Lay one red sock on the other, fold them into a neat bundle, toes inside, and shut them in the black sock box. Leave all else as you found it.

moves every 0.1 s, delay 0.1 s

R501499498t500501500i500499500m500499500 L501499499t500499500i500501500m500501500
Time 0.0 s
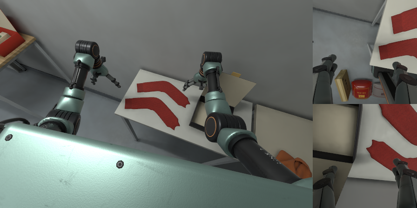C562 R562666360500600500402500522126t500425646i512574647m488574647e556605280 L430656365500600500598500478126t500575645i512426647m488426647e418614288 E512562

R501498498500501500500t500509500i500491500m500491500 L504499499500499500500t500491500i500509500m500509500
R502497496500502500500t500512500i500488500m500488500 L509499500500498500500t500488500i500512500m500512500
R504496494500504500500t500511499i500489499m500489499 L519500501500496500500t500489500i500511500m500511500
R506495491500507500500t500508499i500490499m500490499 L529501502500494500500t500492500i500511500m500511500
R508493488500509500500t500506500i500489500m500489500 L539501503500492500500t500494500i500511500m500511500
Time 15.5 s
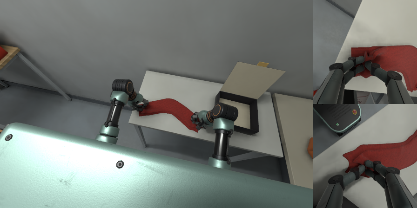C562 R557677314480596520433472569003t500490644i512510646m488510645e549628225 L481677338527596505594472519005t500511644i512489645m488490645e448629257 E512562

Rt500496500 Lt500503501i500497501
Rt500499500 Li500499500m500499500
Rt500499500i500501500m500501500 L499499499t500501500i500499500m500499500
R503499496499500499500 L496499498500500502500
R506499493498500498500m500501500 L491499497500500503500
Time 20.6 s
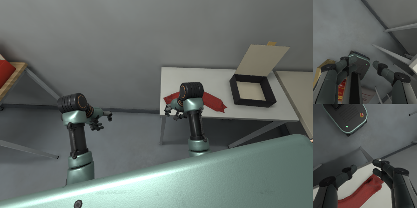C559 R519661328483598505407483531035t500473645i512526647m488526647e543629251 L430661312514598511577482562036t500527646i512475647m488474647e442629233 E485559

hold
hold
hold
hold
hold
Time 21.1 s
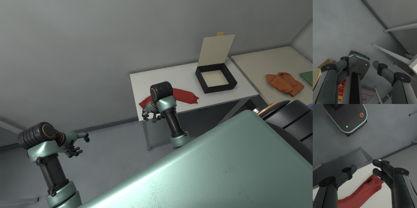C558 R496661329483598501402483509035t500473645i512526647m488526647e537629260 L413662293511598514561482578036t500527646i512475647m488474647e443629219 E471557

hold
R505500502
R511501507500501500500
R520503514500502499500
R527505519500503499500
R535506524500504499500
R540507528500504499500
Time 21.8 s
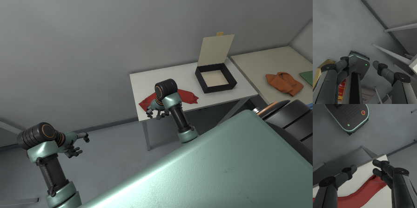C558 R503663335484599501402484511035t500473645i512526647m488526647e548630267 L413662293511598514561482578036t500527646i512475647m488474647e443629219 E471557

R543507530500504499500
R543508530500505499500
R542508530500505498500
R540507529500504498500
R541507529500504499500
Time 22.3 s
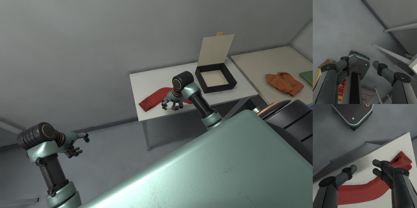C558 R524667350487599502403486519035t500473645i512526647m488526647e575624283 L413662293511598514561482578036t500527646i512475647m488474647e442629219 E471557

R541507529500505499500
R543507530500505498500
R542507530500504498500
R540507529500504498500
R538508527500504499500
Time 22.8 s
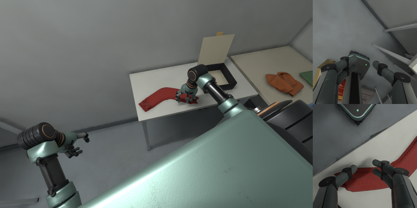C558 R546671365489599502404489527035t500473645i512526647m488526647e589614293 L413662293511598514561482578036t500527646i512475647m488474647e442629219 E471557

R531510522501504499500
R525512517501503499500
R515513510
R508512504
R502510500
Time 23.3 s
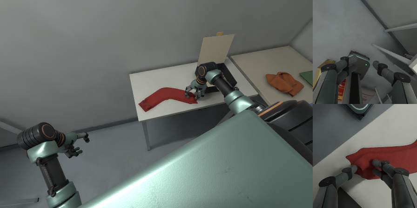C558 R561678376491600502406490532035t500473645i512526647m488526647e590610299 L413662293511598514561482578036t500527646i512475647m488474647e442629219 E471557

R500506499
R499502499
hold
hold
R499501499500501500500t500499500
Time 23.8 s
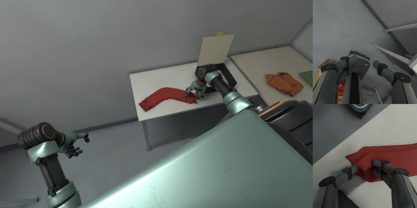C558 R562680377491600503406491532035t500474645i512526647m488526647e589611300 L413662293511598514561482578036t500527646i512475647m488474647e443630219 E471557

hold
R499502499500500500500
Rt500499501
Rt500501501i500498500m500498500
R499501499t500504499i500495499m500496499
R498502499t500510497i500491498m500491498
